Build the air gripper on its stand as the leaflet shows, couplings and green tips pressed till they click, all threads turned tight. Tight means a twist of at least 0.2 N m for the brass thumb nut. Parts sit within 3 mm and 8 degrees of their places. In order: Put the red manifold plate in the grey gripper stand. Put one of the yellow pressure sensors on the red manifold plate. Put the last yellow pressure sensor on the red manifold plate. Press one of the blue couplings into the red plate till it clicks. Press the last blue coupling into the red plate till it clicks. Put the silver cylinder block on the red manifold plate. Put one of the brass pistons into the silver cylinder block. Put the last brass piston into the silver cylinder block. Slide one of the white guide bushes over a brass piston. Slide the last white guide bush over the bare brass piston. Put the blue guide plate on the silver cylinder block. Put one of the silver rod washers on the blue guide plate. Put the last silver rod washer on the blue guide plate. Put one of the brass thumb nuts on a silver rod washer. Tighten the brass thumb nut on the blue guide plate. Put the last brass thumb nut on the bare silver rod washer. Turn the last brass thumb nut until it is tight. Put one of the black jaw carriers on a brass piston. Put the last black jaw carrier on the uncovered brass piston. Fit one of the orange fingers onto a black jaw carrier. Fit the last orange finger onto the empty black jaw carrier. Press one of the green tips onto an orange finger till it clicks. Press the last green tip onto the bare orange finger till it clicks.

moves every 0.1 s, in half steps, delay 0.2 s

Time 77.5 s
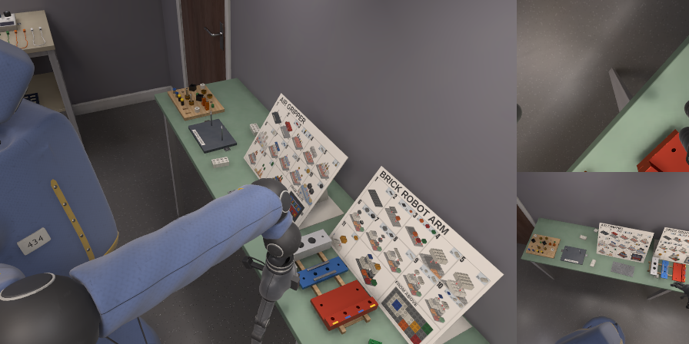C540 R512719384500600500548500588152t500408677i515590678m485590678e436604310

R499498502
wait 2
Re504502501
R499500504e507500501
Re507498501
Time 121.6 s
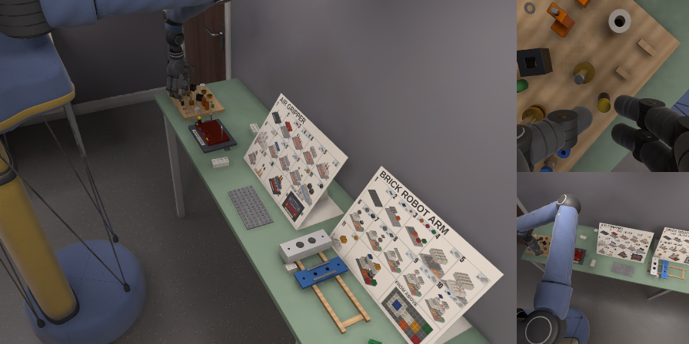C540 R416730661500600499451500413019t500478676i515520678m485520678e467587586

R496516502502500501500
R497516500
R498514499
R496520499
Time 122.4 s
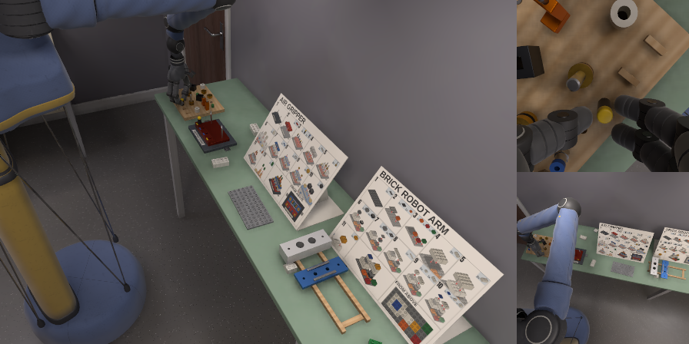C540 R416738661499600500451500413019t500478676i515520678m485520678e467593586

R497496500500500500500
R497496500t500504500i500496500m500497500
Rm500496500
Rt500504500i500496500
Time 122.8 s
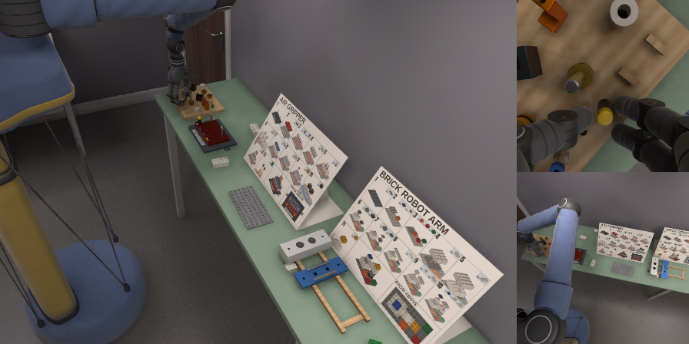C540 R416738661499600500451499413018t500479676i515520678m485520678e467593586

Rt500504500i500496500m500496500
Rt500504500i500496500m500496500
Rt500504500i500495500m500496500
Rt500499500i500501500m500496500
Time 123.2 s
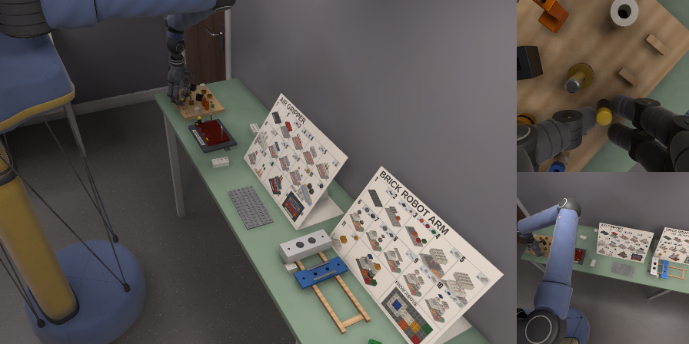C540 R416738661499600500451499413009t500484677i515515678m485515678e467593586

Rm500496501
Rm500496500
Rm500495500
Rt500503499i500497499m500499499
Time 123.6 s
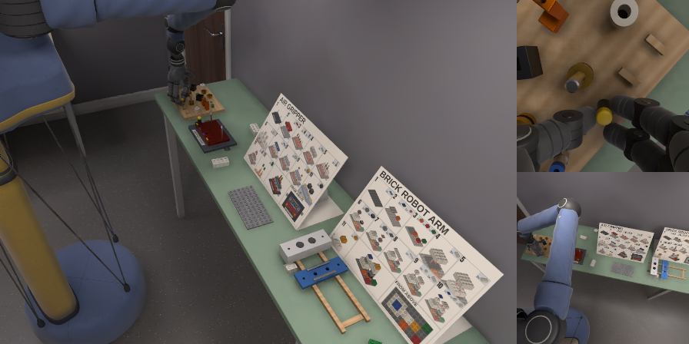C540 R416738661499600500451499413008t500483677i515516678m485510678e467593586

Rt500506498i500495498m500498498
R498494499t500509497i500493498m500497498
R498474499i500493498
R501450493t500506498e508466493
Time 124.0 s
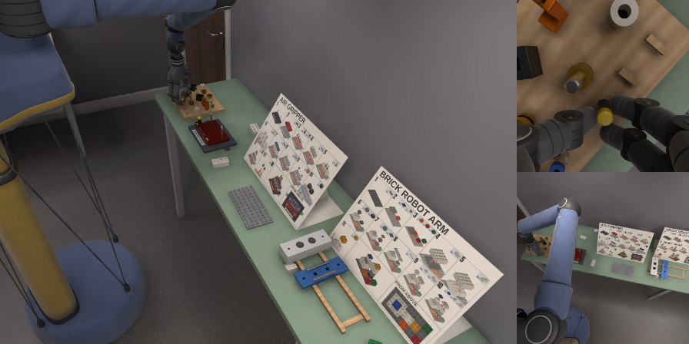C540 R416737661499600500451499413003t500486676i515516678m485507677e467593586

R516434464i500491497e526448464
R532428431497500500500
R547438407m500499500
R552460396496500502500
